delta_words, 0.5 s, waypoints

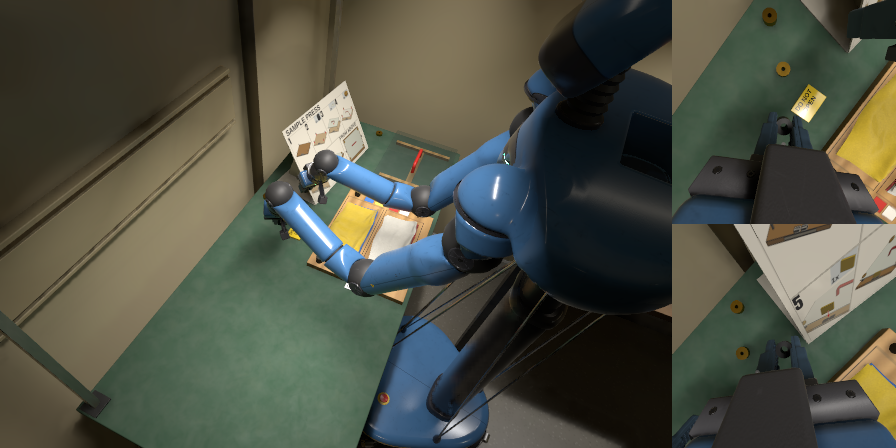R -15 978 1007, -26 87 41, 86 1 50, 21. L -88 981 852, -3 92 40, 100 1 6, 21. Base. Camera 1069, 7 75 65, 100 -9 0

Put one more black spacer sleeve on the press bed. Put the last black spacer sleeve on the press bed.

R right 145 up 18 away 21 ccw 20 close 20 L right 110 up 19 near 69 ccw 21 close 21 B500500500
